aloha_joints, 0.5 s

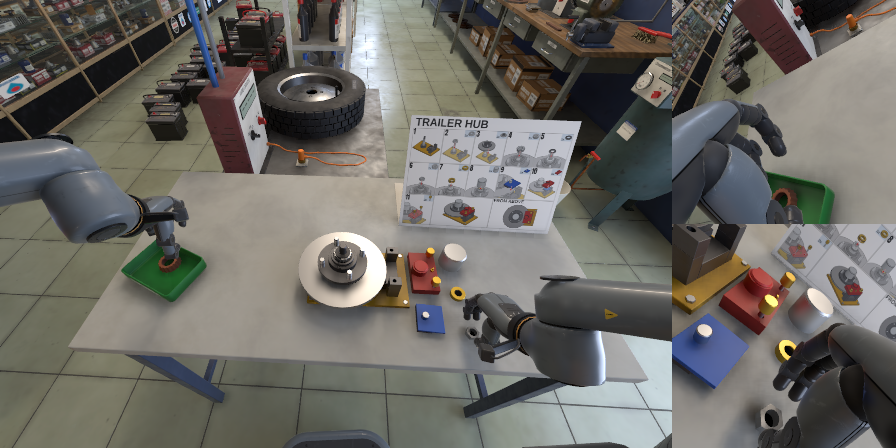R joints 79 108 -121 142 -165 41 -85, 339 -305 896, 0 1 -100, 100 -10 -1, 37, tips 17 20 123, 26 73 124, 6 74 125, -13 40 67. L joints 110 101 -122 124 -119 50 -109, 491 303 1037, 1 0 -100, -97 -26 -1, 29, tips 18 -16 108, 27 -78 109, 6 -44 75, -13 -40 66. Torso joints 728. Head -2 49. Camera 129 -3 1480, 66 -2 -75, -4 -100 0
[1.922, 1.769, -2.122, 2.164, -2.079, 0.866, -1.900, 0.30, 0.018, -0.016, 0.108, 0.027, -0.078, 0.109, 0.006, -0.044, 0.075, -0.013, -0.040, 0.066, 1.371, 1.889, -2.120, 2.472, -2.881, 0.709, -1.482, 0.39, 0.017, 0.020, 0.123, 0.026, 0.073, 0.124, 0.006, 0.074, 0.125, -0.013, 0.040, 0.067, 0.728, -0.038, 0.851]

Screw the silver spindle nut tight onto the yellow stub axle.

[1.922, 1.771, -2.123, 2.164, -2.079, 0.865, -1.902, 0.30, 0.018, -0.015, 0.108, 0.027, -0.078, 0.109, 0.006, -0.044, 0.075, -0.013, -0.040, 0.066, 0.500, 1.832, -1.232, 2.437, -2.850, 0.737, -1.508, 0.39, 0.017, 0.020, 0.123, 0.026, 0.073, 0.124, 0.006, 0.074, 0.124, -0.013, 0.040, 0.067, 0.728, -0.037, 0.850]
